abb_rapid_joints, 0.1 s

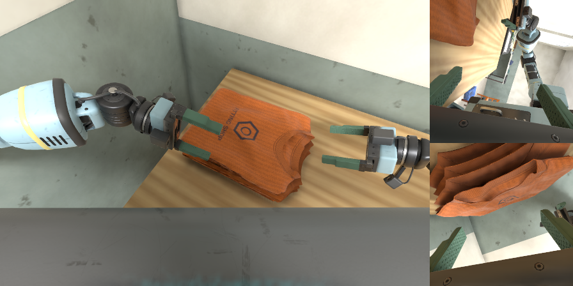R joints 7 73 -9 113 132 -39 -68, 418 -298 143, 41 81 -41, -85 50 15, 110. L joints 90 45 -92 108 -25 43 -1, 371 11 217, -31 -92 -22, -7 -21 98, 110. Torso joints 467. Base. Head 0 57. Camera 143 0 572, 54 0 -84, 0 -100 0
T_ROB_R: MoveAbsJ [7.4,73.2,-8.9,113.0,131.5,-38.5,-67.9], vmax, fine, tool0;
T_ROB_R: g_MoveTo 110.0;
T_ROB_L: MoveAbsJ [89.9,44.8,-91.7,108.4,-25.3,42.6,-0.8], vmax, fine, tool0;
T_ROB_L: g_MoveTo 110.0;
Set_torso [467.3];
Set_base [0.0,0.0,0.0];
Set_head [-0.1,57.2];

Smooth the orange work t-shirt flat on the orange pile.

T_ROB_R: MoveAbsJ [19.1,71.4,-17.4,112.0,128.6,-39.2,-56.2], vmax, fine, tool0;
T_ROB_L: MoveAbsJ [90.2,45.9,-92.3,110.4,-26.0,40.6,0.1], vmax, fine, tool0;
Set_base [0.0,-0.1,0.0];
